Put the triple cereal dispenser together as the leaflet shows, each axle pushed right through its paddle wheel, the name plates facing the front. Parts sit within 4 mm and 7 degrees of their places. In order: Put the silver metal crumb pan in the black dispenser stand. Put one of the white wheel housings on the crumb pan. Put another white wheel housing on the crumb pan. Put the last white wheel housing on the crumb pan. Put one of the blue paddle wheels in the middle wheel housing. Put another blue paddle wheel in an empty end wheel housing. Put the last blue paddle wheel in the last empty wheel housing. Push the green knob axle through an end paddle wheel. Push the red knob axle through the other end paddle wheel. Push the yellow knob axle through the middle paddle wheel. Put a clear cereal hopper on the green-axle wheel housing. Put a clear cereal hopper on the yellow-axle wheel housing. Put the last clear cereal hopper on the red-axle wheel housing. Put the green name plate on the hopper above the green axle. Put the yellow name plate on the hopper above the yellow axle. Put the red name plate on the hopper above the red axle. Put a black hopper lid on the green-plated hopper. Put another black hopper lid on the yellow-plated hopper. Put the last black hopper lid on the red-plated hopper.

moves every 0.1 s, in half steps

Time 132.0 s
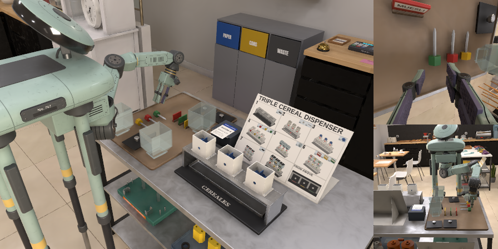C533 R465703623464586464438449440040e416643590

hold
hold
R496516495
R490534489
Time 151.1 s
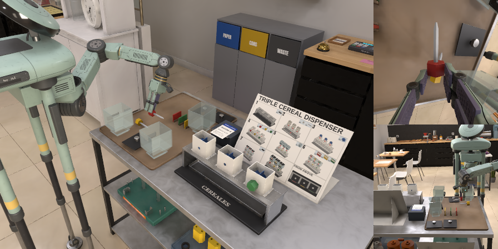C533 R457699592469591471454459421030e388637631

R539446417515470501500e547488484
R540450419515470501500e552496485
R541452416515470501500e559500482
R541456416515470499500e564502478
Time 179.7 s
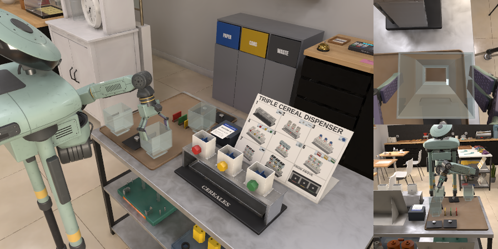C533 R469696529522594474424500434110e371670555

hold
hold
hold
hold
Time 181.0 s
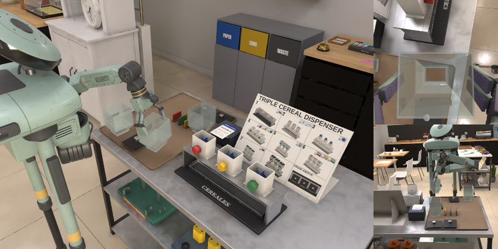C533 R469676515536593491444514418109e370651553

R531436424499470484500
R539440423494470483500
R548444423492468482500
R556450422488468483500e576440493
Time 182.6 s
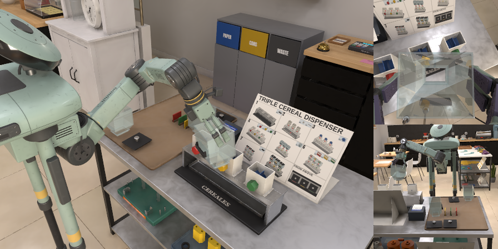C533 R528644456544589511539492408109e459623522

R600492470498466511500
R602496484500468513500
R603498499502470512500
R585500509503474509500
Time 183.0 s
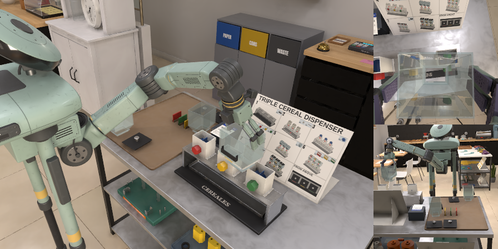C533 R550643451530593520561498421109e473621498

R562500515504480505500
R534500514
R511500507500498500500
R501500504
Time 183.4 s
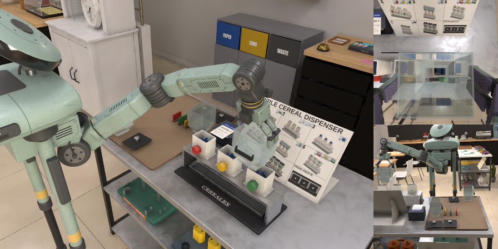C533 R558643453525594524568500427109e476622488

hold
R503500501
R515500499502500499500
R528502497501500497500
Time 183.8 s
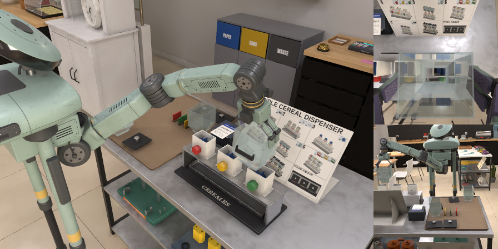C533 R559643453525594524568501427109e477622487

R534504495
R532508495501500497500
R520514495
R508518499
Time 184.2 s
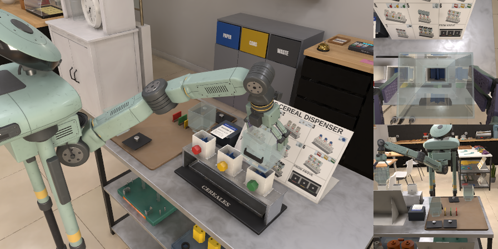C533 R566646452526593525569500427109e479624481

R503518501
R500516500
R499514498
R500514500
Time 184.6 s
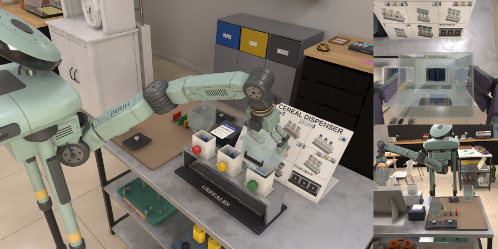C533 R566648452527593525568500427109e480625482

R500516500
hold
hold
hold
R503498501
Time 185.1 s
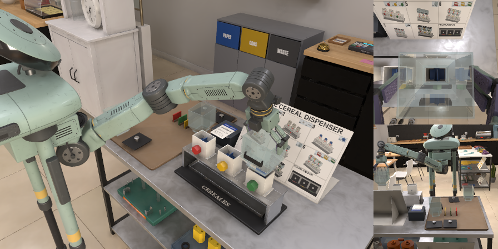C533 R566648452527593525568500427110e480625483

R501480502
R489470504
R472470505
R463480508
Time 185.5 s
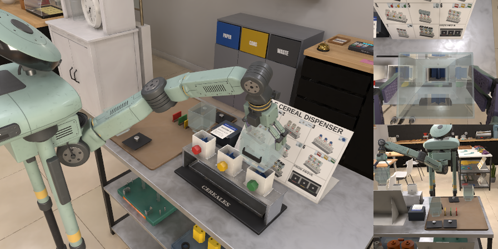C533 R563644452527593525568500427109e478623483

R461490509
R473496507
hold
R499500498501498502500
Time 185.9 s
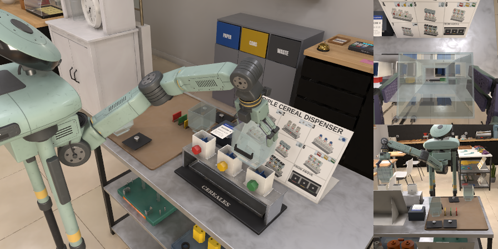C533 R558643454527593525568500427109e475621490

R499500498
R502498499
R516500497
R529504492
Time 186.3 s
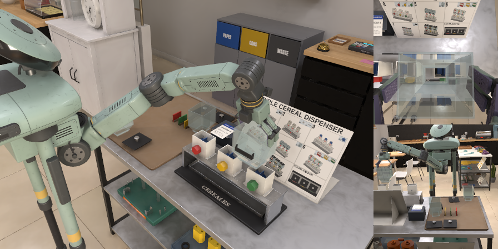C533 R559643454526593525569500428109e476621487

R537508490
R535510490
R521516493
R508520497501500497500
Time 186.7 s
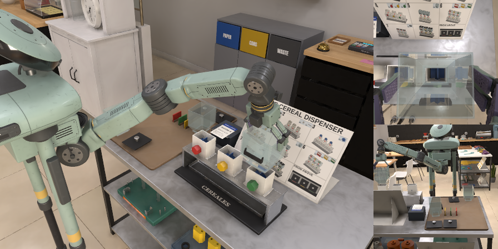C533 R566645452526593525569501428109e479624480

R503518501
R500514500
R499514498
R500514500
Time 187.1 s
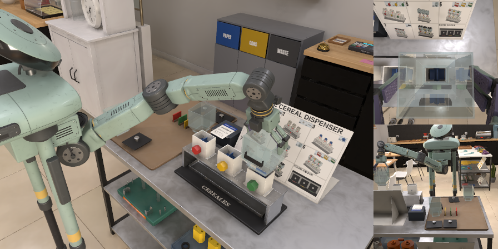C533 R566648452527593526569500428109e479625482

R500514500
hold
hold
hold
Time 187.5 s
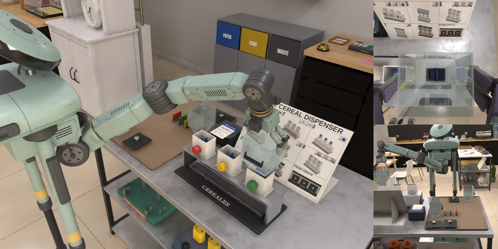C533 R566648451527593526569500428110e479625482

R503496501
R501480502
R487470504
R472470505
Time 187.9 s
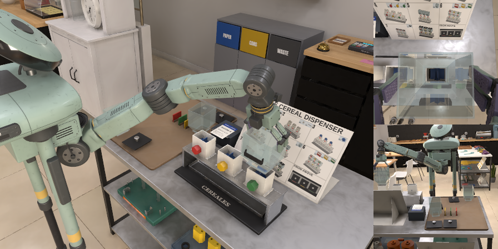C533 R565645452526593526569500428109e479624481

R463480508
R461490509
R472496505
hold
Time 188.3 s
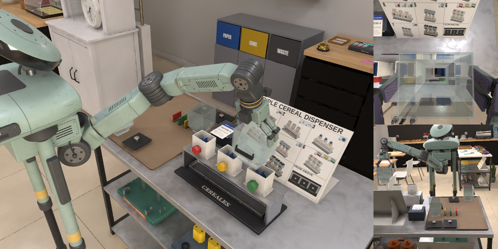C533 R558643454527593526569500428109e475621489

hold
hold
R516500497
R532502495
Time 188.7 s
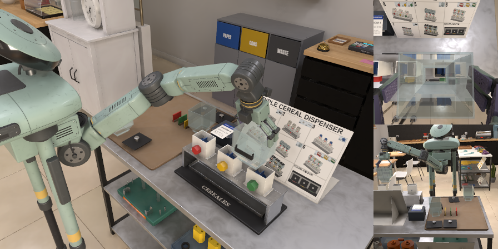C533 R559643453526593526569500428109e476621487

R538508493
R535512492
R523516494
R510520499
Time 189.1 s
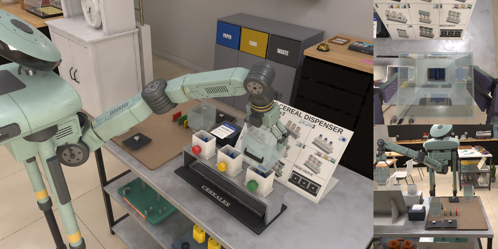C533 R566645452526593526569501428109e479624480

R503518501
R500516500
R499516498
R500514500
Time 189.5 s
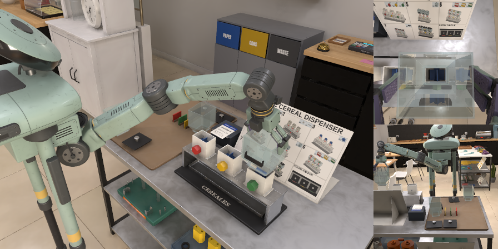C533 R566648452527593526569500428110e479625482

R500514500
hold
hold
R502496499
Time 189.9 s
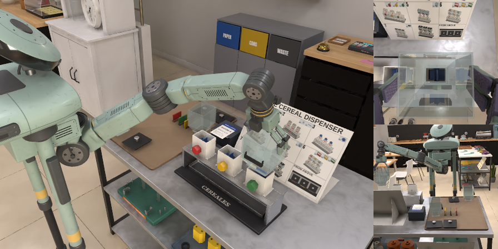C533 R566648452527593526569500428110e479625482

R500480500
R489470504
R472472505
R463480508
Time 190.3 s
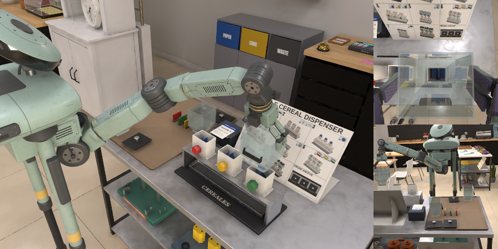C533 R563644452527593526569500428109e478623483

R461490509
R473494507
hold
hold
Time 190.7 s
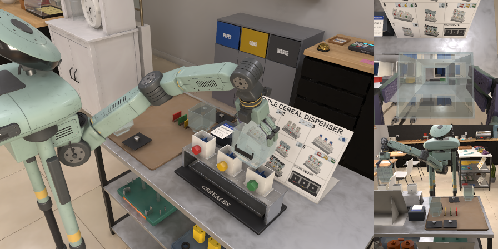C533 R558642454527593526569500428109e475621489

hold
R515502495
R529504492
R534510488
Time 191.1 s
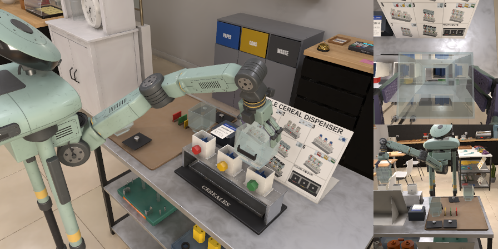C533 R561643453526593526569501428109e477622485

R533512491
R521516495
R508520497
R502518499
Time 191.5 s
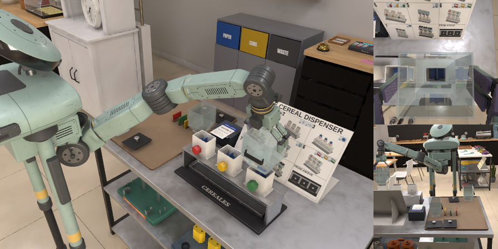C533 R566647452526593526569501428109e479624481

R500514500
R500514500
R498514501
R500514500
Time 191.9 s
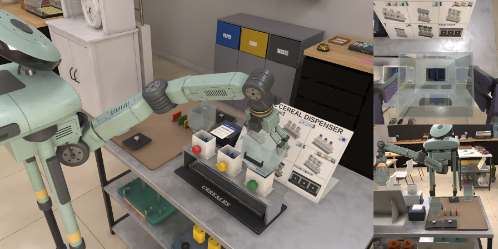C533 R566648451527593526569500428110e479625482

hold
hold
hold
R503496501
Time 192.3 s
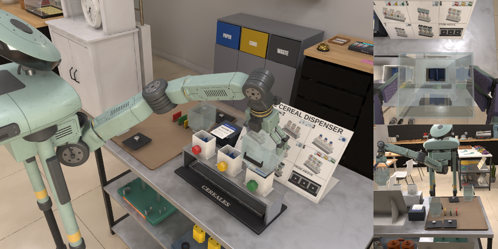C533 R566648451527593526569501428110e479625482

R501480502
R487470504
R472470505
R463480508
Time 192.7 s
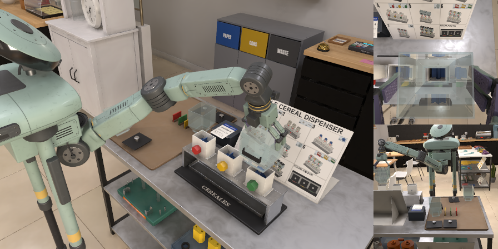C533 R563644452527593526569500428109e478622483

R461490509
R473496507
hold
hold
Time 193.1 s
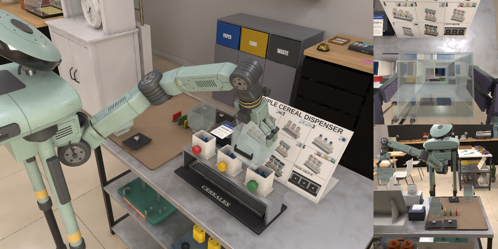C533 R557643453527593526569500428109e475620489

hold
R516500497
R532504494
R539508489
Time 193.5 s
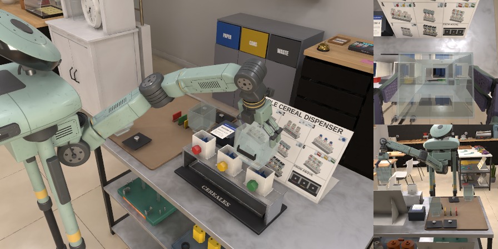C533 R561643453526593526569501428109e477622485

R537510492
R521516495
R509520497
R504518501
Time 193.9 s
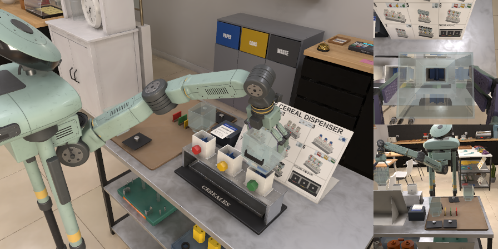C533 R566647451526593526569500428109e479624480

R501516502
R498514501
R499514498
hold
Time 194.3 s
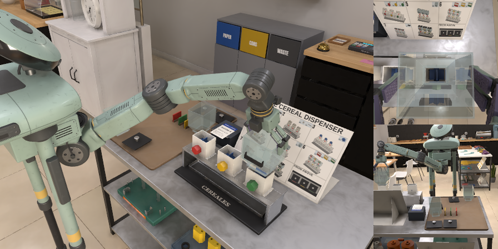C533 R566648451527593526569500428110e479625482

R502516499
hold
hold
R503498501
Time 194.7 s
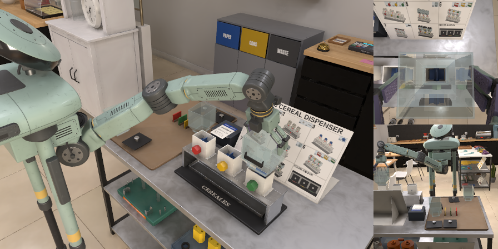C533 R566648451527593526569500428110e479625482

R501480502
R489470504
R472468503
R463480508
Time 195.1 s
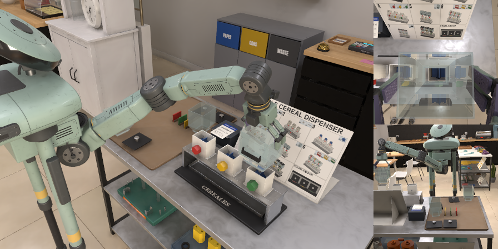C533 R562643452527593526569500428109e478622482

R461490509e488494544
R473496507
hold
hold
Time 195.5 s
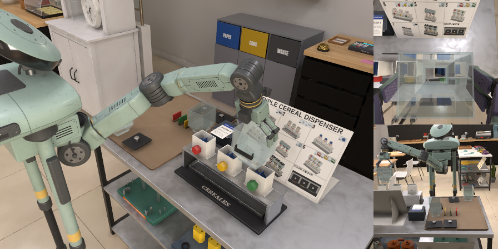C533 R558643453527593526569500428109e476621489

hold
R524504496
R545508491
R541520490
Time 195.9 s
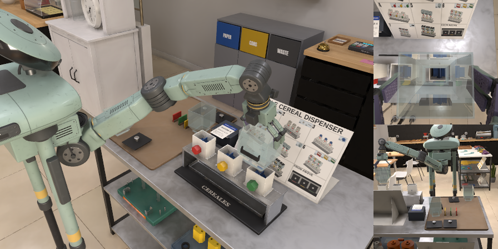C533 R564644452526593525569501428109e478623483

R523526494
R508522499
R502516499
R500514500
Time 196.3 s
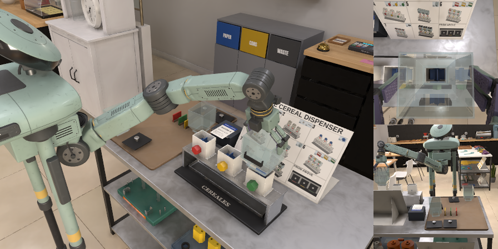C533 R566648452527593526569500428109e480625482

R500514500
hold
hold
hold
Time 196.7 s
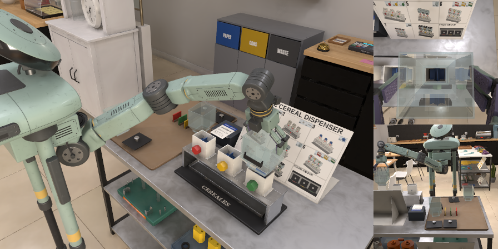C533 R566649452527593526569500428110e480625482

hold
R503496501
R501480502
R487470504
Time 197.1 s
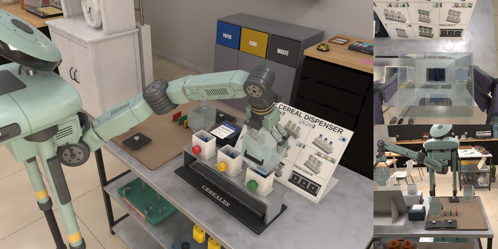C533 R566646452526593526569500428109e479625481

R472472505
R463480508
R461488509
R473496507
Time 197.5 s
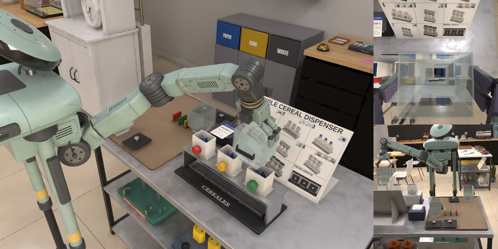C533 R558643454527593526569500428109e476621488

R490498501
hold
hold
R515502495498500501500
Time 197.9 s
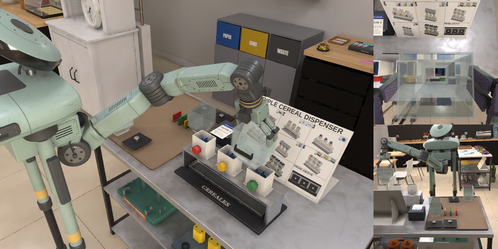C533 R558643454526593526569500428109e476621489

R533506491499500503500
R542512488499500503500
R540516487498500501500
R525518492
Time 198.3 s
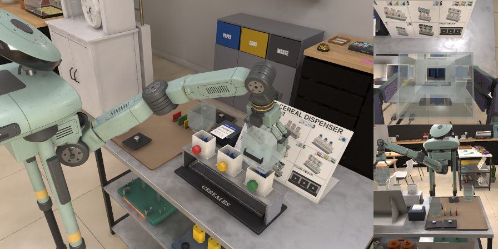C533 R566646451524594524569501428109e479624479

R509520497
R502520499
R500518500
R500514500
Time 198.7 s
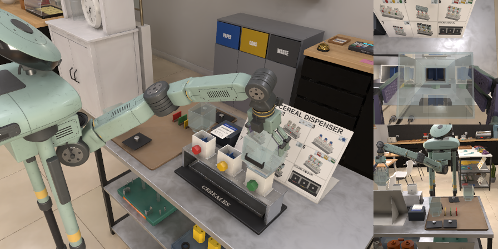C533 R567650451525594524569500428109e480626480

R500512500
R500508500
hold
hold
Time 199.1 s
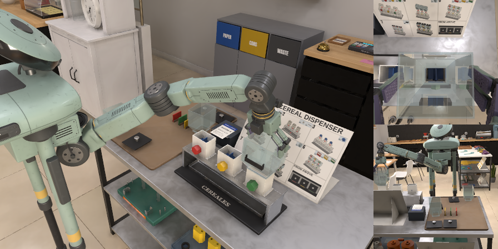C533 R567651451525594524569500428109e480627482

R500502500501500502511
hold
hold
hold
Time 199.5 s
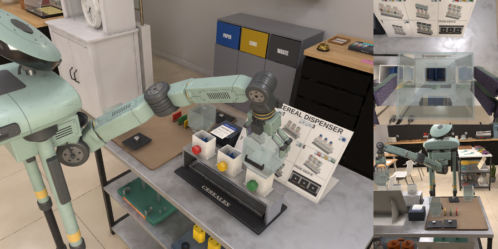C533 R567651451525594524569501428120e481627481

hold
hold
R494476494
R488450489
R484428491499502498500
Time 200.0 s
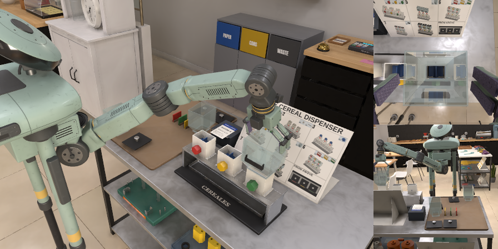C533 R565644450525594524569501428120e480625478

R486426503499504498500
R488444527499510498500
R488470551499516496500
R483490580500524494500
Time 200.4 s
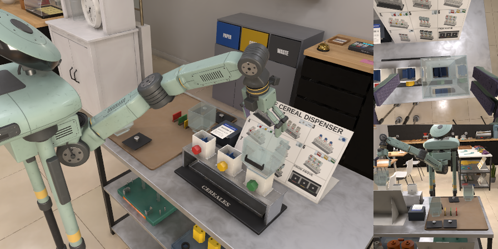C533 R562634457529593521562498421120e476619481

R478502596499530492500
R473510602501532491500e453510641
R473514602504532492500e460534625
R476516603504532494500e459542611
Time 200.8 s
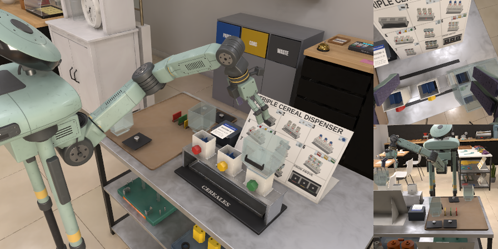C533 R556636479540591515541497409120e467622511

R475518608505534496500e451538603
R474520604508534497500
R475524599508532497500
R475528601508532499500
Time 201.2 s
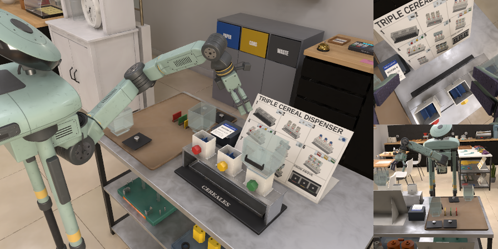C533 R551641501545589509516501401120e455630531

R475528601509532501500
R475532601510532503500
R474536598508532506500
R475538595506532506500
